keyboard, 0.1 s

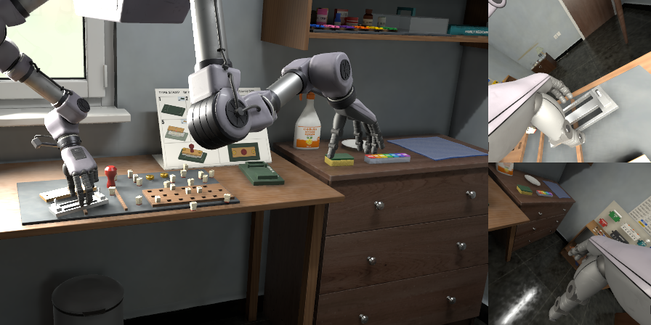R 266 341 1271, 0 100 0, 78 0 63, 96, tips 15 -12 123, 26 105 124, 5 106 125, -16 106 122, -40 102 103. L -430 567 1457, 8 100 4, -61 2 79, 69, tips 15 -5 125, 24 -89 125, 5 -89 125, -11 -40 66, -27 -38 60. Base. Camera 1413, 2 29 96, 100 -6 0

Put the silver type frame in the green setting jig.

L> d1 f5 s1
